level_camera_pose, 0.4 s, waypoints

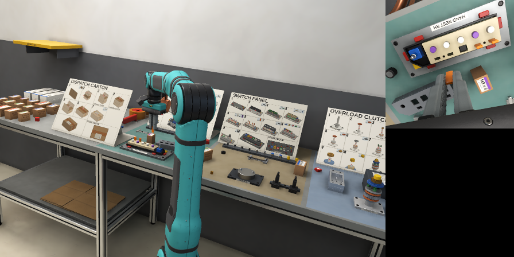R -151 474 1398, 1 100 0, -86 1 51, 11. Base. Camera 601, 3 32 95, 100 -9 0
R462619599501600500414501551011 B500500500

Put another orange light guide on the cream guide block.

R460632598500600500409501541000
